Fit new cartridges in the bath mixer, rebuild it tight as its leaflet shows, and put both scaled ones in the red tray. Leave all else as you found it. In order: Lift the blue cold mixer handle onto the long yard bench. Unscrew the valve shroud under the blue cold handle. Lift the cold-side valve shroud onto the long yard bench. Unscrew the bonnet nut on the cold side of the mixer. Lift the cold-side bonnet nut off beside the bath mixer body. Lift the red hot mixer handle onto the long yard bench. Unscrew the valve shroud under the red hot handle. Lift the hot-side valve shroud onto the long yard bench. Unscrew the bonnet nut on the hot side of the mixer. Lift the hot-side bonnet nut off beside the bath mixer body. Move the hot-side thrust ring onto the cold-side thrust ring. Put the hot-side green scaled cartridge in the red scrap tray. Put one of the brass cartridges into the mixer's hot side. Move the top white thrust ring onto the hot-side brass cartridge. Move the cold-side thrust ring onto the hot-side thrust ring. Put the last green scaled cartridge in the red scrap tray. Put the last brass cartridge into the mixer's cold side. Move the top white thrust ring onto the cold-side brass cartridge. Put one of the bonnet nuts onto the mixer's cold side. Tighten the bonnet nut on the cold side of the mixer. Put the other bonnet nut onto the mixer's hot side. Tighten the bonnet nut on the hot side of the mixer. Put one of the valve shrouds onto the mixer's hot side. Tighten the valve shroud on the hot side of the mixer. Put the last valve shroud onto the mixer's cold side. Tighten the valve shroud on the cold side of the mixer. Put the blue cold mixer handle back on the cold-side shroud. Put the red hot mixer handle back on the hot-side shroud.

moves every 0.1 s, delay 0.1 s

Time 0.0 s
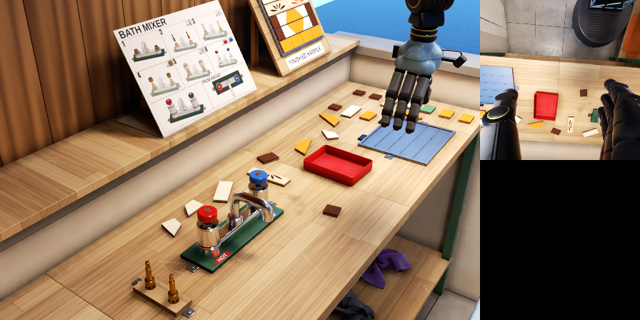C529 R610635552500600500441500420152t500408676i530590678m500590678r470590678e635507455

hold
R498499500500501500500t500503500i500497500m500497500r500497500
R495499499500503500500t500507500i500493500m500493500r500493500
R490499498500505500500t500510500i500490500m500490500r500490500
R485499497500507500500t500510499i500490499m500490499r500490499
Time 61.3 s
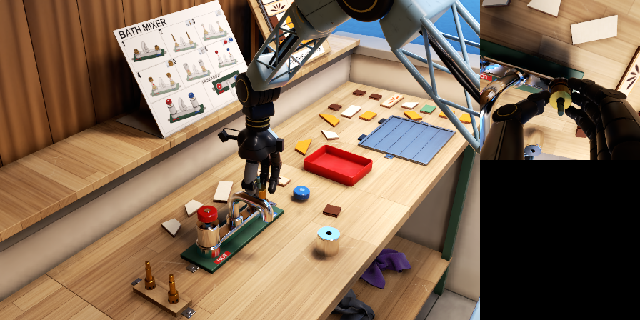C529 R515684540500600500521500598034t500471676i530521676m500529678r470521677e560538466

R500499502500448500500
R500499502500447500500
R499498502500447501500
R499498502500448501500
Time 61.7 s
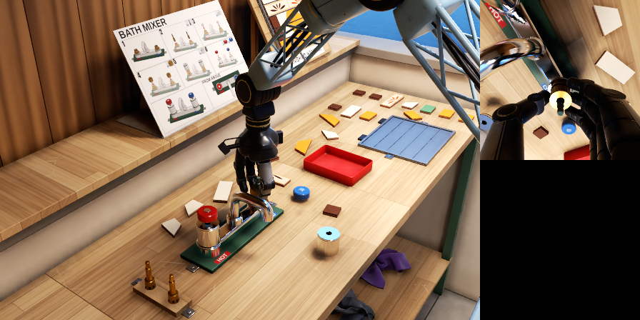C529 R515683540501600500457501590034t500471676i530520676m500529678r470521677e566537470

R499499502500448500500
R499499502500448500500
R499499502500448501500t500509497i500501500m500492498r500501500
R499498502500448501500
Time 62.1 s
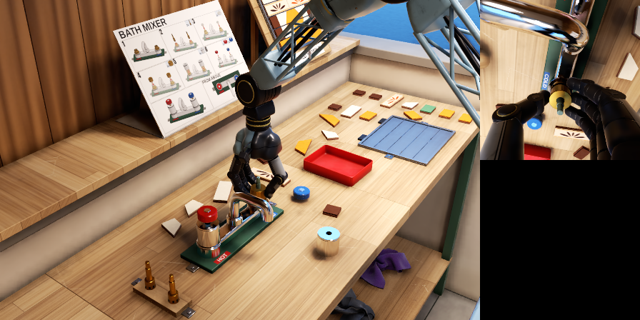C529 R515683540501600500407501537034t500471676i530520676m500529679r470521677e574537477

R498498502500447500500
R498499502501447500500
R498498501501448501500t500510497m500491498r500499500
R498498501500448501500t500511497
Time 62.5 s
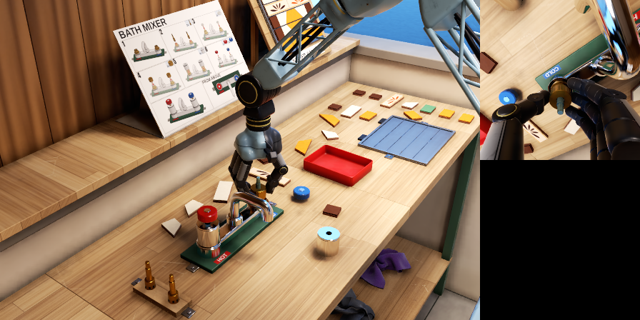C529 R515683540500600500407501464035t500471676i530521676m500529679r470522677e581538483

R498499501500448500500i500499500
R498499501500448500500
R498499500500448500500m500489497
R499499500500448500500t500508497
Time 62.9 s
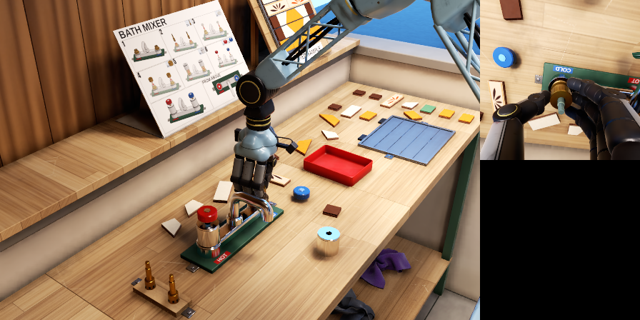C529 R515683541500600500464500407034t500472676i530521676m500530679r470521677e591541492

R499499500500449500500t500507498i500501500m500490497
R499499500500450500500m500491497r500501500
R499499500500450500500m500490497
R500500500500450500500
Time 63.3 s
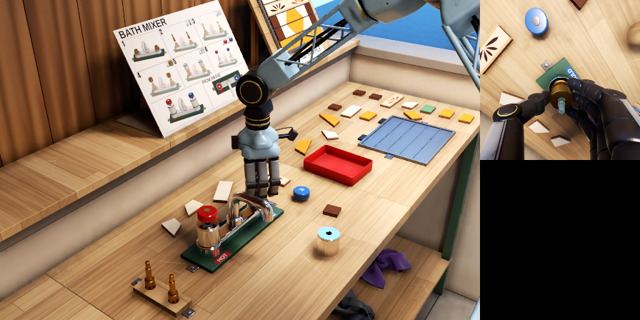C529 R515683541501600500527500404035t500472675i530521676m500531679r470521677e596544496

R500500500500451501500
R500499500500453501500
R500499500500456500500
R500496500500472500500t500508498m500488497r500499500e512509510
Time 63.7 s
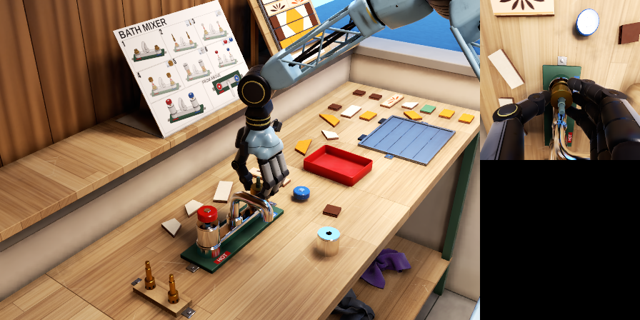C529 R514683541500600500587500451035t500473675i530521677m500531679r470522677e604550504

R500493500500489500500e508503505
R501485500e507496499
R500479500e508494497
R500476500e509493497
